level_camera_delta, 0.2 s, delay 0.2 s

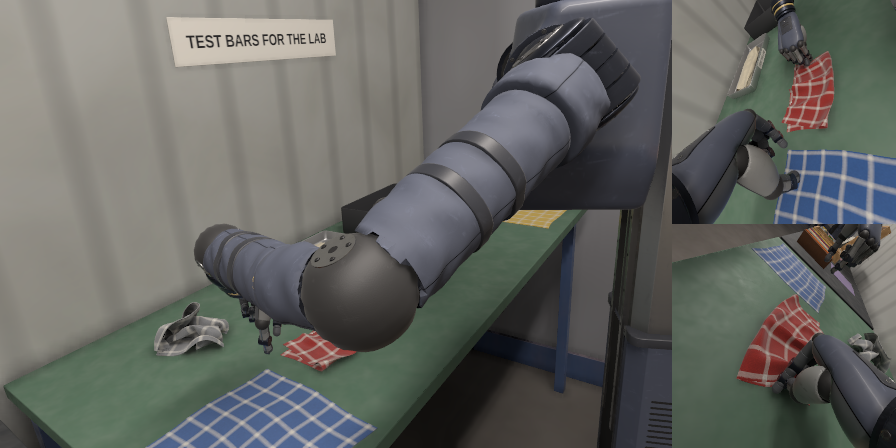R 30 518 960, -4 100 -5, -59 -7 -80, 0, tips 9 55 119, 20 35 119, 6 45 68, -10 40 60, -21 39 54. L -145 418 705, -1 100 -1, -15 -1 -99, 22, tips 15 -21 124, 15 -72 126, 7 -44 74, -10 -40 66, -21 -39 59. Base. Camera 530, -3 31 95, 100 9 0

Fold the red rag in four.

R495500494t510524488i504482488m500500497r500501498l500501498 L500500500500500500499t500500500i500500500m500500500r500500499l500500500 B500500500
